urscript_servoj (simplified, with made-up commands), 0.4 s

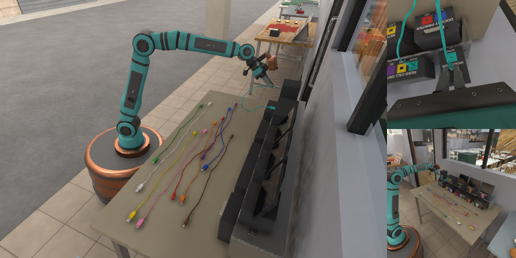R joints -8 13 85 -24 39 33, 945 64 224, 72 -16 -68, 21 98 0, 11. Camera 773 -1183 783, -17 79 -60, 98 22 1
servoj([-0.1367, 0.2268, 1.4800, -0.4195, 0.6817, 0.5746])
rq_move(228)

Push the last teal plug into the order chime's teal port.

servoj([-0.1341, 0.2354, 1.4848, -0.4311, 0.6622, 0.5849])
rq_move(255)
